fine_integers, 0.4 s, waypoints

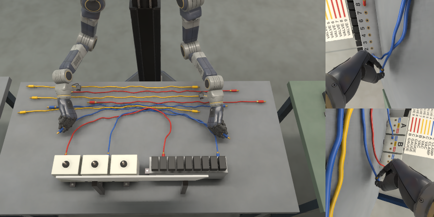R 550 -372 38, 62 -50 -61, 65 76 3, 1, tips 14 35 125, 16 58 127, 7 44 66, -10 42 59, -22 40 53. L 586 365 42, 51 61 -60, -78 62 -4, 1, tips 14 -35 124, 16 -58 126, 7 -45 64, -10 -42 57, -22 -41 52. Base. Camera 1076 81 1202, -47 1 -88, 1 100 0
54966,-37170,3807,7965,21050,-3468,96,1447,3521,12470,1606,5824,12656,662,4410,6616,-1030,4207,5863,-2193,4050,5309,58594,36464,4208,-10016,20216,4480,137,1416,-3483,12427,1580,-5757,12562,661,-4482,6439,-1008,-4210,5724,-2176,-4130,5217,0,0,0

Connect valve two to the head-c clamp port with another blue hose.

58987,-32312,5664,4839,21156,-2088,0,1547,4216,12272,1680,5091,12451,662,4406,6722,-1031,4196,5976,-2080,4041,5383,62996,34499,6617,-6831,20362,3232,0,1521,-4269,12276,1729,-5041,12345,659,-4521,6372,-1022,-4266,5610,-2182,-4155,5094,1,-2,0
